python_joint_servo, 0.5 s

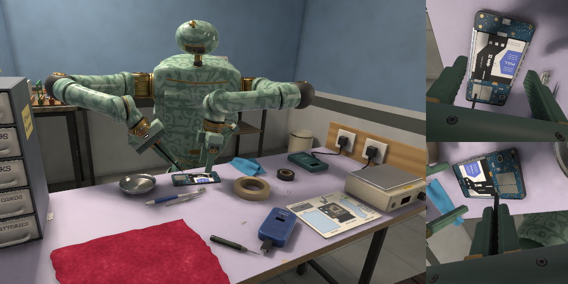R joints 115 52 -101 116 -79 60 -150, 492 -95 77, -7 64 -77, 9 -76 -64, 5. L joints 116 24 -97 110 -113 90 160, 494 26 54, 4 -15 -99, 98 18 1, 68. Torso joints 141. Base. Camera 1277 -30 419, -94 9 -34, 8 100 5
right.servo_j([2.005, 0.911, -1.755, 2.022, -1.380, 1.039, -2.624])
right.gripper.move(0.005)
left.servo_j([2.027, 0.412, -1.693, 1.915, -1.980, 1.563, 2.785])
left.gripper.move(0.068)
torso.move(0.141)
base.move(0.000, 0.000, 0.000)

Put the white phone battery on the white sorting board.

right.servo_j([2.005, 0.911, -1.755, 2.023, -1.380, 1.038, -2.623])
right.gripper.move(0.000)
left.servo_j([1.982, 0.381, -1.713, 1.885, -2.016, 1.531, 2.804])
